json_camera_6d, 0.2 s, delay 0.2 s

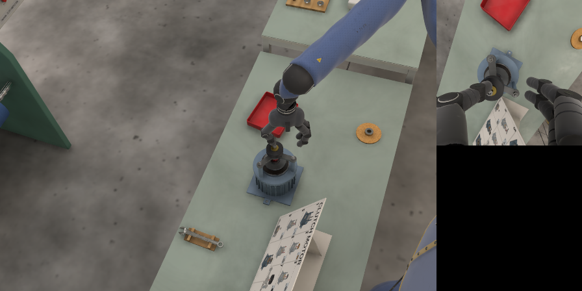R 228 -19 1710, 11 53 84, 99 -8 -8, 67, tips 0 -46 176, 15 44 178, -15 43 178. Base. Camera 1700, -11 -54 -84
{"arm": {"position": [0.228, -0.019, 1.710], "rotation": [-0.025, -0.843, 0.537, 0.994, -0.080, -0.079], "gripper": 0.067, "thumb": [0.000, -0.046, 0.176], "index": [0.015, 0.044, 0.178], "middle": [-0.015, 0.043, 0.178]}, "base": [0.000, 0.000, 0.000]}

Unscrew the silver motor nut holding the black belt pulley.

{"arm": {"position": [0.224, -0.002, 1.700], "rotation": [-0.038, -0.840, 0.542, 0.993, -0.093, -0.074], "gripper": 0.055, "thumb": [0.000, -0.045, 0.176], "index": [0.015, 0.044, 0.178], "middle": [-0.015, 0.044, 0.178]}, "base": [0.000, 0.000, 0.000]}
